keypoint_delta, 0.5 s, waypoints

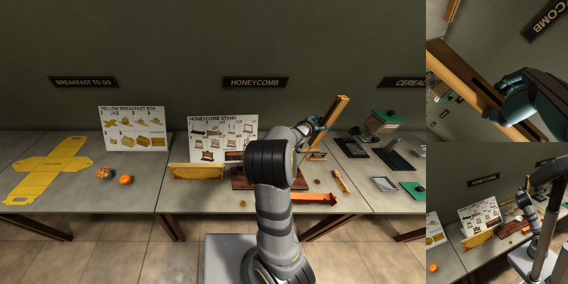R 473 401 508, 100 8 2, -2 1 100, 24, tips 13 21 104, 20 57 105, 5 58 105. Base. Head 0 45. Camera 784, 0 71 71, 100 0 0

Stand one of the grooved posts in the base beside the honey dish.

R500686500500499516501499485t502527490i498485495m500487495 B500500500 E500500
